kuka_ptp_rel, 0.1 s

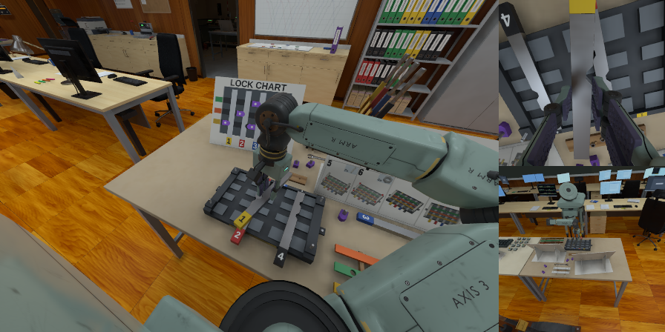R joints 49 110 -70 129 -62 92 -80, 535 124 115, 0 0 -100, 26 97 0, 26. Torso joints 618. Base. Camera 231 37 513, 65 32 -68, 44 -90 0

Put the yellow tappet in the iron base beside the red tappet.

PTP_REL {A1 -5.33, A2 -1.50, A3 -0.54, A4 -1.39, A5 -1.44, A6 1.10, A7 -0.28}
GRIP(14.8)
